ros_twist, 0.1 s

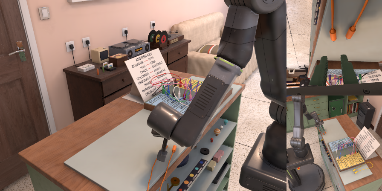R 383 193 78, 25 -66 -71, 94 35 0, 22. Base. Camera 38 799 562, 56 -71 -43, -80 -60 -4

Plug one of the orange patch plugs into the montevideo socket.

twist: {linear: {x: 0.000, y: -0.001, z: -0.032}, angular: {x: 0.00, y: 0.00, z: 0.00}}
gripper: {position: 0.022}
cmd_vel: {linear: {x: 0.000, y: 0.000}, angular: {z: 0.00}}
